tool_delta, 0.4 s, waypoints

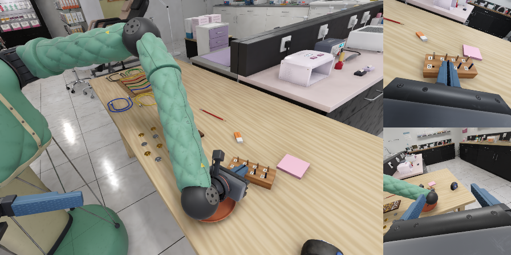R -162 210 103, 93 22 29, 31 -8 -95, 110. L 110 469 421, 63 35 69, 74 0 -67, 4. Camera 511, -6 57 82, 100 10 0

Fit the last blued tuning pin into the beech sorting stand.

R500500500500500500500 L500500500500500500515
